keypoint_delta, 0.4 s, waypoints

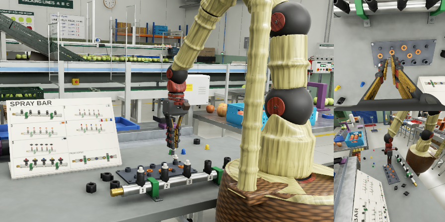R 42 371 1316, 0 100 1, -87 0 -49, 10. Base. Camera 1337, 1 18 98, 100 -4 0

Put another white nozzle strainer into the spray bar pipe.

R565457434497500496505500500 B500500500
